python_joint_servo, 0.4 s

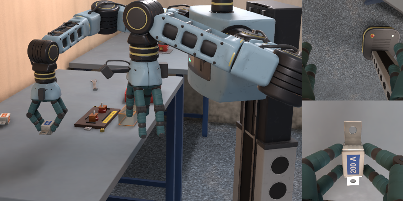R joints 97 20 -107 73 101 -78 -111, 549 -90 952, 0 0 -100, -95 32 0, 24, tips 19 -20 130, 19 21 131, -19 21 130, -19 -20 130. L joints 103 86 -80 121 -77 109 -53, 362 359 1106, 0 0 -100, 0 -100 0, 112, tips 19 66 131, 19 -66 131, -19 -66 131, -19 66 131. Torso joints 721. Base. Camera 590 1340 1466, -23 -93 -30, -97 24 0
right.servo_j([1.693, 0.353, -1.874, 1.279, 1.757, -1.353, -1.931])
right.gripper.move(0.024)
right.move_thumb(0.019, -0.020, 0.130)
right.move_index(0.019, 0.021, 0.131)
right.move_middle(-0.019, 0.021, 0.130)
right.move_ring(-0.019, -0.020, 0.130)
left.servo_j([1.790, 1.506, -1.394, 2.118, -1.347, 1.899, -0.921])
left.gripper.move(0.112)
left.move_thumb(0.019, 0.066, 0.131)
left.move_index(0.019, -0.066, 0.131)
left.move_middle(-0.019, -0.066, 0.131)
left.move_ring(-0.019, 0.066, 0.131)
torso.move(0.721)
base.move(0.000, 0.000, 0.000)

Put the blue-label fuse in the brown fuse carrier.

right.servo_j([1.691, 0.344, -1.873, 1.268, 1.758, -1.355, -1.933])
right.gripper.move(0.009)
right.move_thumb(0.019, -0.006, 0.125)
right.move_index(0.019, -0.002, 0.121)
right.move_middle(-0.019, -0.001, 0.121)
right.move_ring(-0.019, 0.001, 0.122)
left.servo_j([1.788, 1.507, -1.396, 2.111, -1.351, 1.897, -0.930])
base.move(-0.059, -0.098, -0.002)
